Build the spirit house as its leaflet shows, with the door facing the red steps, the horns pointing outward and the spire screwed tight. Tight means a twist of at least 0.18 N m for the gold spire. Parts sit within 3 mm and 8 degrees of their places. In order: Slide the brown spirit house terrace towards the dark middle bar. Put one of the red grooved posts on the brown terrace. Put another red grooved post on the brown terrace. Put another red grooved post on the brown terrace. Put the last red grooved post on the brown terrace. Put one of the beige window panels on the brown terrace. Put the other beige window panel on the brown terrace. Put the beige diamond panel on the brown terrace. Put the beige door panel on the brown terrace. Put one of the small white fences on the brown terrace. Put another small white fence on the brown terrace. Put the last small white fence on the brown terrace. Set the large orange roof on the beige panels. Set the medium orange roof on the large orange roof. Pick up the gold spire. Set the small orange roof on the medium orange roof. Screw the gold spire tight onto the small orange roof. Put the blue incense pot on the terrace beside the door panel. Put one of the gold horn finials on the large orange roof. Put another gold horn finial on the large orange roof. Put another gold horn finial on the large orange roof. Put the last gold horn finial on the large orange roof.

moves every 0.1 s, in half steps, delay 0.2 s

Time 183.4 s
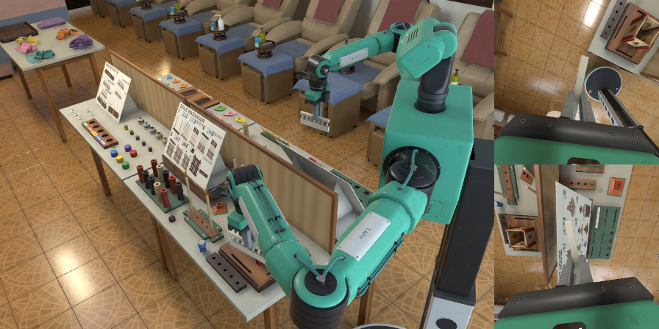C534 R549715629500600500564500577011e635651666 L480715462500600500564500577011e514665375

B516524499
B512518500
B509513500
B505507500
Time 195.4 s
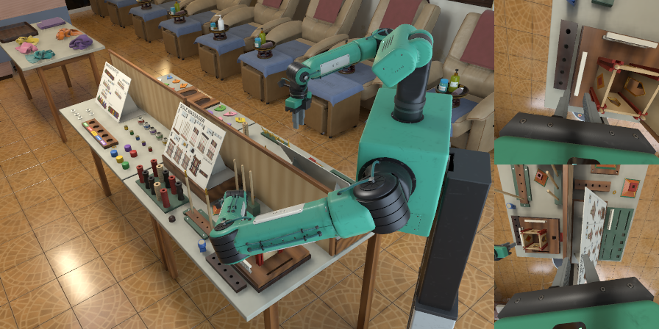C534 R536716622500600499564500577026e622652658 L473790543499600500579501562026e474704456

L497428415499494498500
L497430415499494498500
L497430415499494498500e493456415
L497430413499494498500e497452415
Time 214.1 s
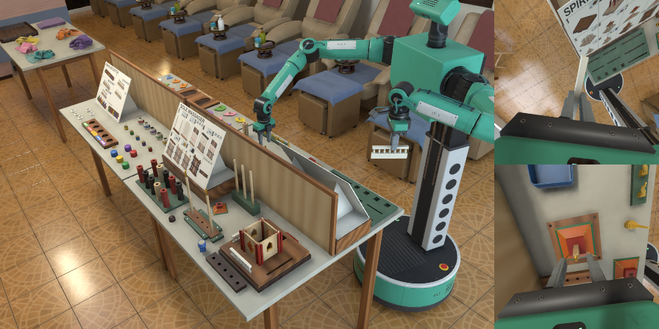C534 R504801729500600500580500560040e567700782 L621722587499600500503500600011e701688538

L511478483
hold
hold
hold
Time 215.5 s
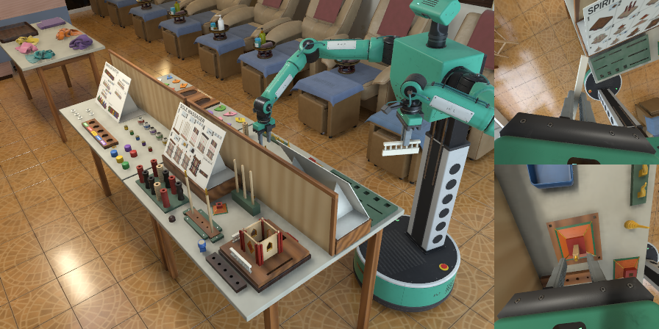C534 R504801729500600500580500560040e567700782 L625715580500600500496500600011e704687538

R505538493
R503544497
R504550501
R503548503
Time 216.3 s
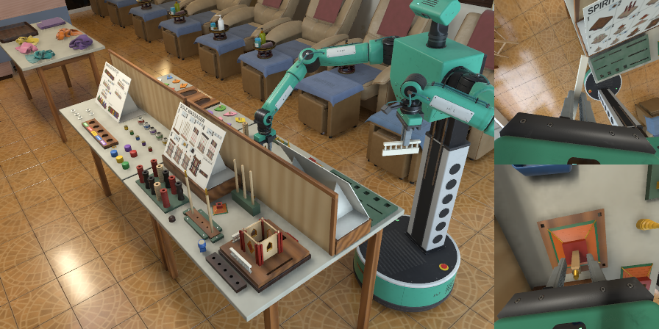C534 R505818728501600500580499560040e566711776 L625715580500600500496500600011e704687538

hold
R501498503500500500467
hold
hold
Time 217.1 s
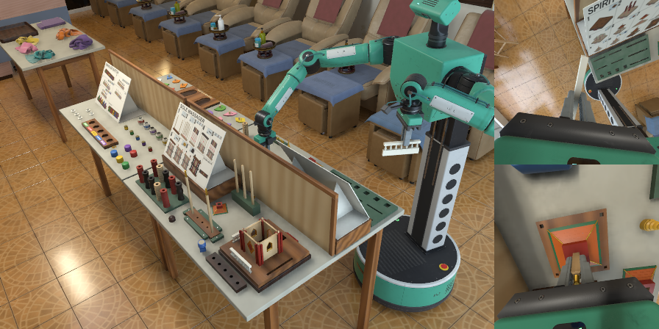C534 R505819728500600500580500560014e566712776 L625715580500600500496500600011e704687538

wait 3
R504474501
R504446501
R500414500
R502394501
R502382501e503432525
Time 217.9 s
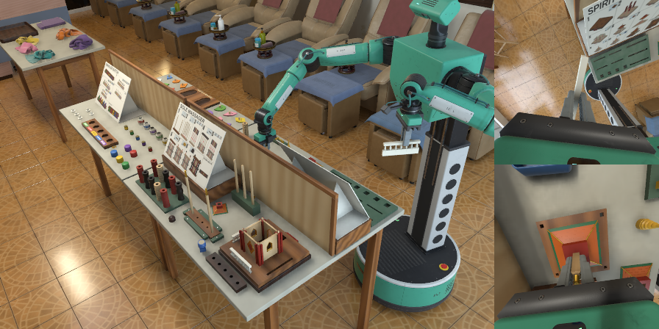C534 R505810728501600500580499560014e566706779 L625715580500600500496500600011e704687538

R506384500500498500500e505436521
R518388505500494500500e510438530
R532394512500488500500e517440541
R550400521500478500500
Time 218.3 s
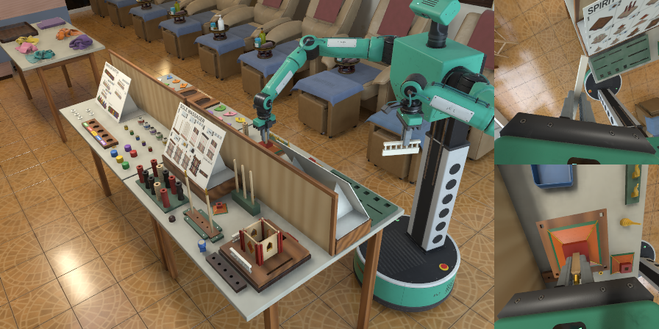C534 R505789728501600501580499561014e568691786 L625715580500600500496500600011e704687538

R564408524500470500500
R572412525500466500500
R574416526498466499500
R574416526498466499500e540466558
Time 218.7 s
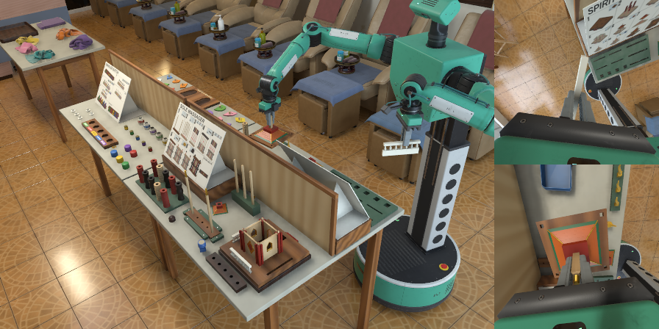C534 R516769732500600501568499573014e575680800 L625715580500600500496500600011e704687538

R573416528501466498500e541468554
R574416526501466498500e542474552
R574416526500466500500e543482551
R575416527500466500500e545484549
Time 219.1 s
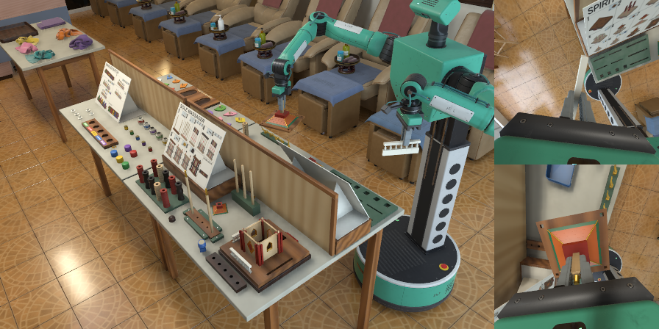C534 R533749738501600500545499589014e585674813 L625715580500600500496500600011e704687538

R575416528500466500500e546488548
R574416526500466500500e543494544
R574416526501466498500e541494539
R572418525501468498500e540496536
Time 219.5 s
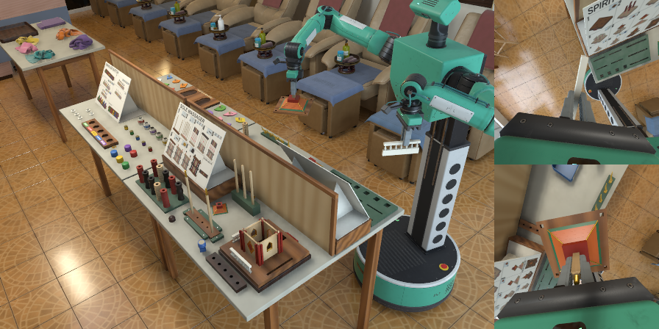C534 R546734743500600500524500597014e595671825 L625715580500600500496500600011e704687538

R570422524500470500500e537498531
R555438519500474500500e527498523
R540456513500482500500
R521476506
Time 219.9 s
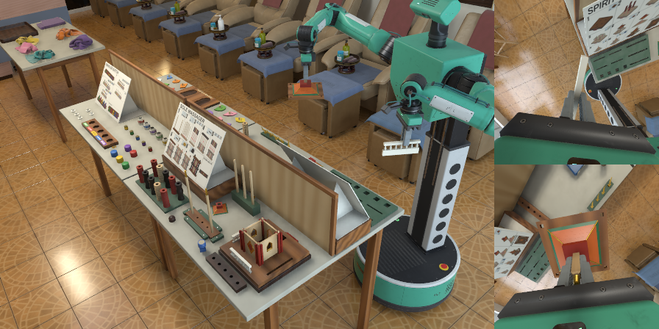C534 R561718748500600501502499600014e603671832 L625715580500600500496500600011e704687538

hold
hold
hold
R504496501500498500500
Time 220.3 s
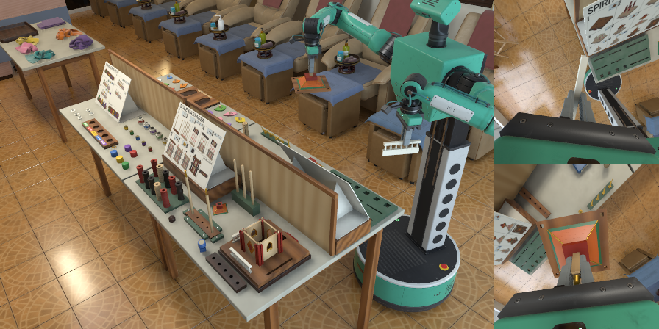C534 R564714749500600501496499600014e604671833 L625715580500600500496500600011e704687538

B499505498
B496513493
B493523488
R509492493500500500500 B490532484
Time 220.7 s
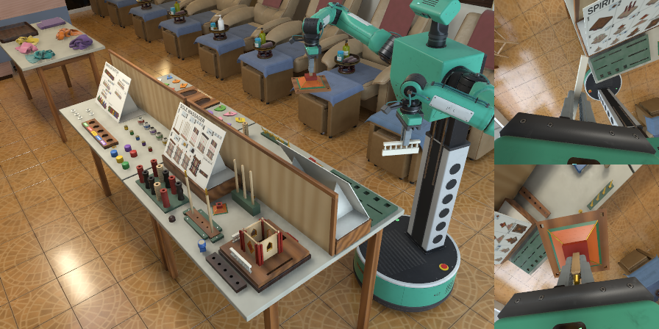C534 R565715750500600500496500600014e607671832 L625715580500600500496500600011e704687536

L510500491501500503500 B488540480
B486548475
B485555472
B483560470
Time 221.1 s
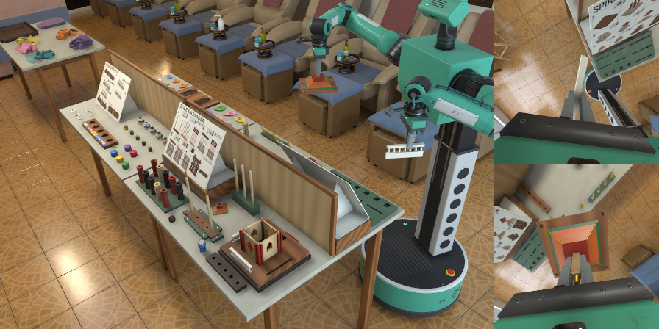C534 R577714744500600500501500600014e624671823 L628715571500600500501500600011e705687522

B482563468
B482566466
B482568465
B481568465
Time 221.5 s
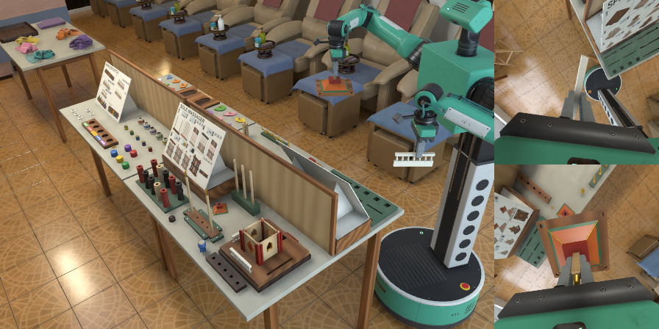C534 R598714731501600500512500599014e651671807 L631715554500600500512500599011e703687500

B481566467
B482563468
B484558470
R500498504 B485552473
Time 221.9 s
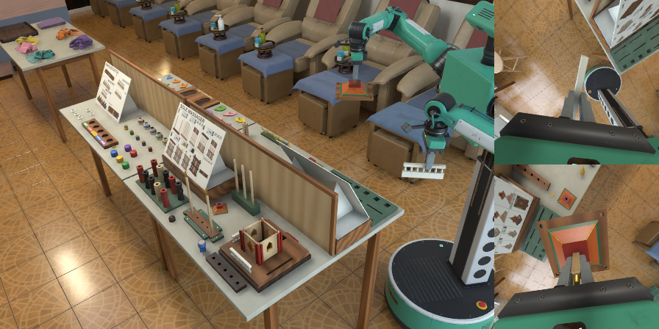C534 R616714718500600500520500598014e678671787 L633715539500600500521500598011e699687477

B487545477
B489538481
B491530485
B494520490
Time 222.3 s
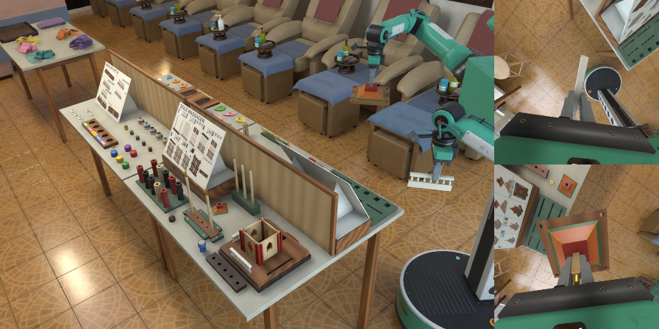C534 R630714706501600500528499596014e696671771 L633715526500600500528500596011e695687460

B497510495
hold
hold
hold
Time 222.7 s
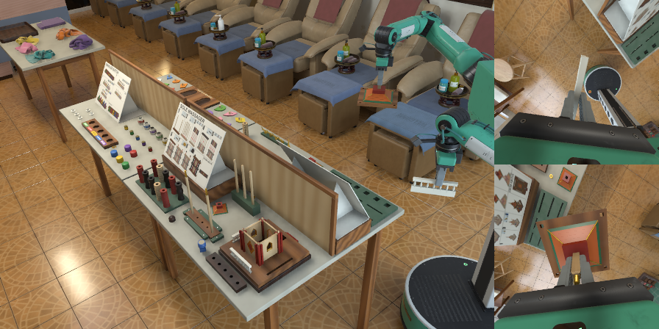C534 R634714702500600500530499595014e701671767 L633715522500600500530500595011e693687456

hold
hold
hold
hold
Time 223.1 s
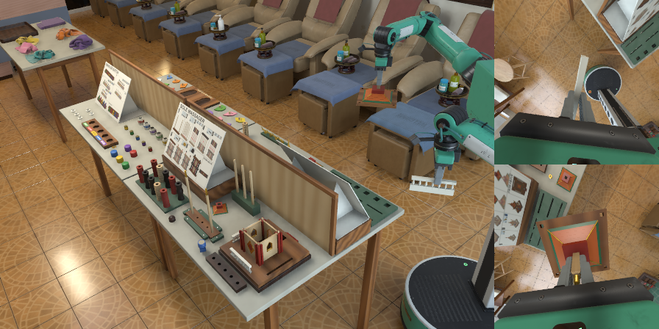C534 R634714702501600500530500595014e701671767 L633715522500600500530500595011e694687456

hold
hold
B501502499
B505507497
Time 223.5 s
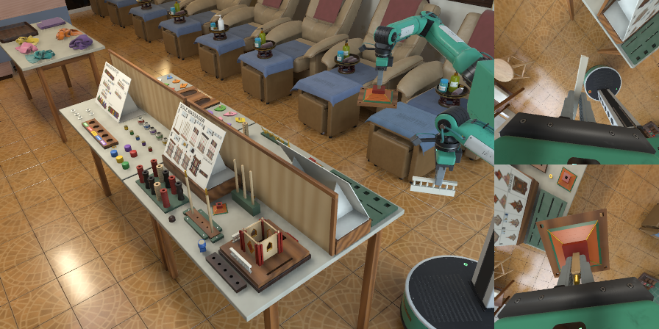C534 R634714702501600500530500595014e701671767 L633715522500600500530500595011e694687456

B510514493
B516520489
B521527486
B526533483
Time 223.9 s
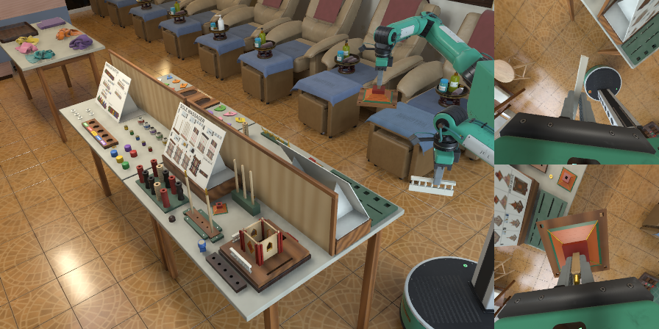C534 R633714701500600500531500595014e699671762 L630714521499600500532500595011e686687452

B530539479
B533543477
B536548475
B540551473
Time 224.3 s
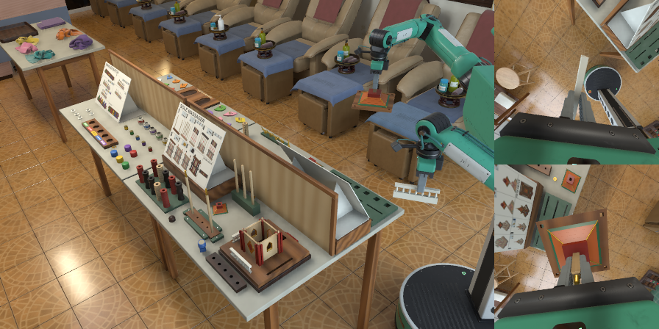C534 R626715692501600500537500593014e696671749 L612715512500600500537500593011e664687440

B542553472
B544555471
B544557470
B544557470
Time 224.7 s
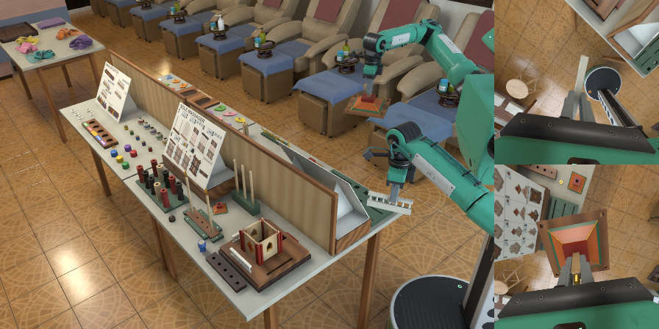C534 R615714680501600500544500590014e689671731 L587715502500600500544500590011e632687425

B543556471
B543554471
B541551472
B538548474
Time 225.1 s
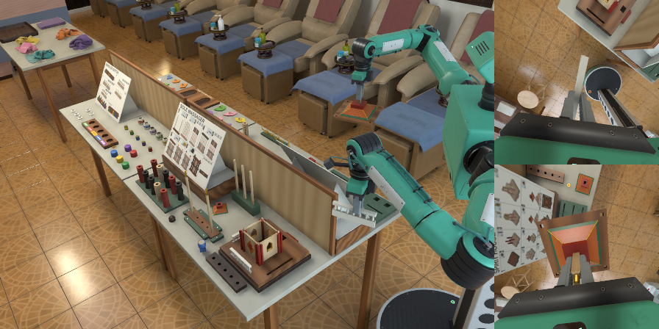C534 R602714667501600500552500586014e681671712 L559715492500600500552500585011e597687413

B534545477
B531540479
B527535482
B522529485
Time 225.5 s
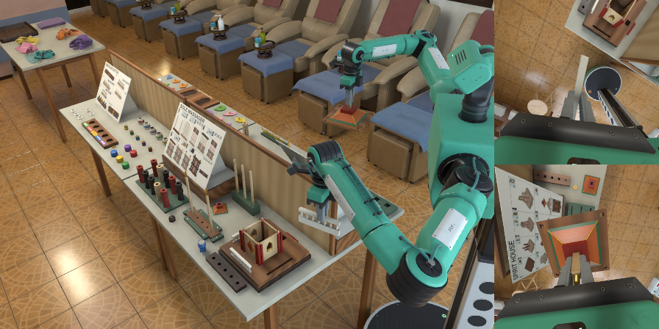C534 R590714658501600500558499582014e673671698 L534715487500600500558500581011e568687405

B517523488
B512516491
B506508495
hold
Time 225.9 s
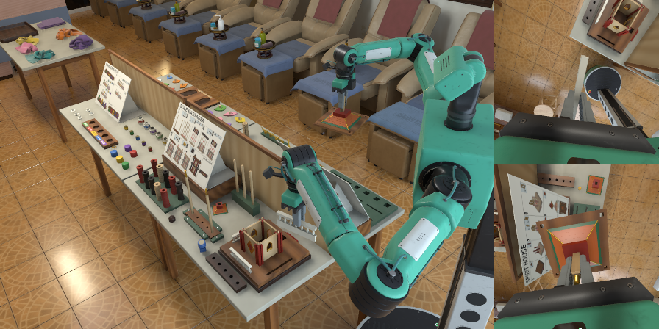C534 R583714653501600500562499579014e668671690 L519715485500600500562500579011e552687401

hold
hold
hold
hold
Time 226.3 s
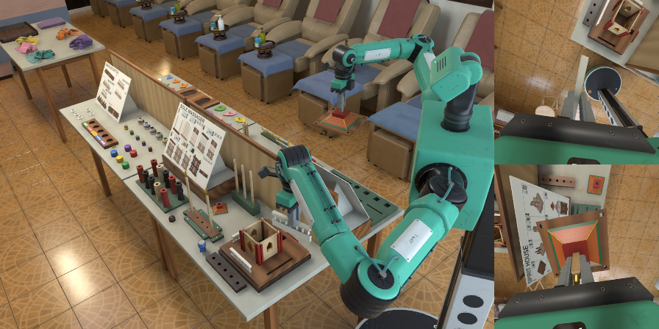C534 R583714653500600500562500579014e668671690 L519715485500600500562500578011e552687401

hold
hold
hold
L503518514500492500500
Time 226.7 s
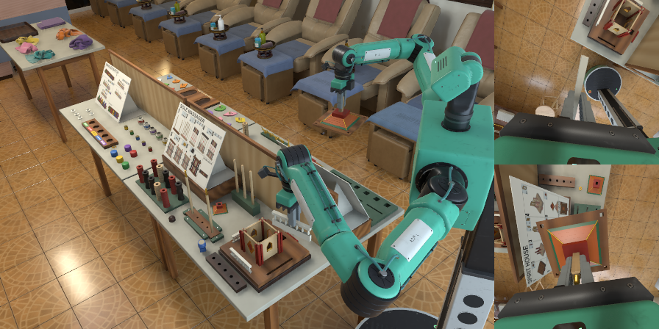C534 R583714653501600500562499579014e668671690 L518715485500600500562500578011e551687402

L499540528500482500500
L497566544500474500500
L495580555500466500500
L497588561500464500500
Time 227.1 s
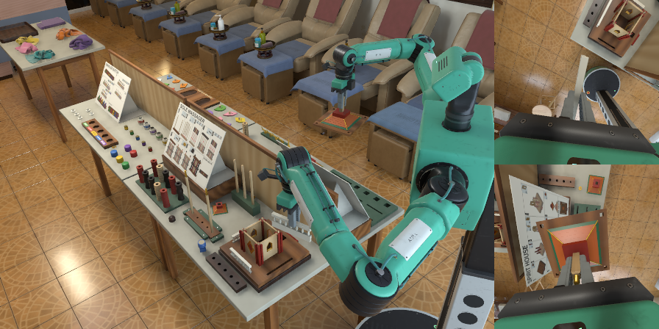C534 R583714653500600500562500579014e668671690 L518721489500600500555500584011e548689404

L497590561501462502500
L497590561501462502500e459522545
L496590559503462501500e460518553
L497588561503462501500e458526554
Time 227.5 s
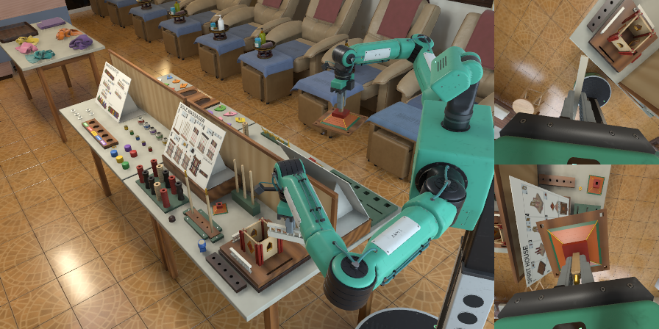C534 R583714653501600500562500579014e668671690 L516743504500600499527501596011e539693414

L497588561501462502500e460536559
L495590562500462500500e460534561
L496590559500462500500
L496588559501462502500
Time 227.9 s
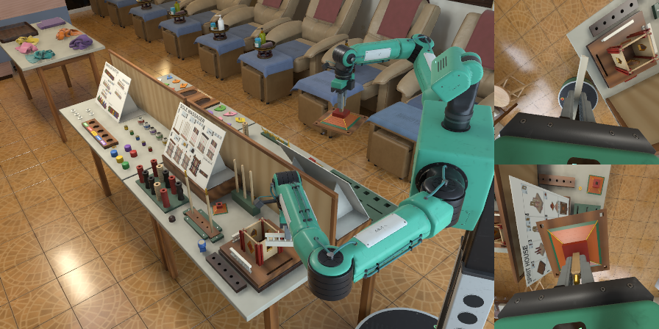C534 R583714653501600500562500579014e668671690 L515762517500600499499501600011e531699426

L494588560503462501500
L494590560503462501500
L496590559501462502500
L496590559501464502500
